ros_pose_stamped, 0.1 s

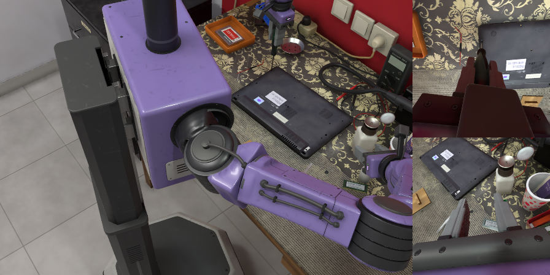R 511 -169 177, 20 79 -58, 97 -24 0, 42. L 496 337 158, 0 0 -100, 11 -99 0, 23. Base. Camera -107 -685 1096, 21 59 -78, 94 -34 -1
right_pose: {position: {x: 0.5112, y: -0.1687, z: 0.1775}, orientation: {x: -0.699, y: -0.548, z: -0.363, w: 0.284}}
right_gripper: {position: 0.0416}
left_pose: {position: {x: 0.4958, y: 0.3371, z: 0.1584}, orientation: {x: -0.999, y: -0.055, z: 0.001, w: 0.000}}
left_gripper: {position: 0.0232}
base: {forward: 0.0000, left: 0.0000, turn_left: 0.000}

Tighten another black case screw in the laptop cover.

right_pose: {position: {x: 0.5115, y: -0.1685, z: 0.1773}, orientation: {x: -0.699, y: -0.548, z: -0.362, w: 0.284}}
left_pose: {position: {x: 0.4959, y: 0.3371, z: 0.1623}, orientation: {x: -0.993, y: -0.122, z: 0.001, w: 0.000}}
left_gripper: {position: 0.0000}
base: {forward: 0.0001, left: 0.0000, turn_left: 0.000}
